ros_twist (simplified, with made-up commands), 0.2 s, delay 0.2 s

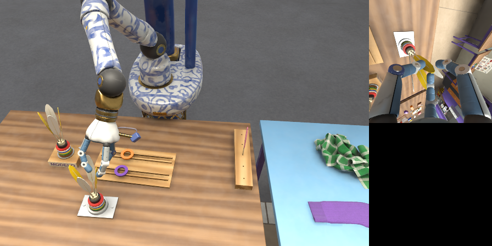R 665 -74 219, 51 -18 -84, 74 -40 54, 26, tips 0 -21 146, 18 10 147, -18 10 147. Base. Camera 1155 207 885, -72 -5 -69, -7 100 1

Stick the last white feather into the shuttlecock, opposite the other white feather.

twist: {linear: {x: 0.000, y: -0.002, z: -0.014}, angular: {x: 0.00, y: 0.00, z: 0.00}}
gripper: {position: 0.026}
thumb: {thumb_x: 0.000, thumb_y: 0.000, thumb_z: 0.000}
index: {index_x: 0.000, index_y: 0.000, index_z: 0.000}
middle: {middle_x: 0.000, middle_y: 0.000, middle_z: 0.000}
cmd_vel: {linear: {x: 0.000, y: 0.000}, angular: {z: 0.00}}
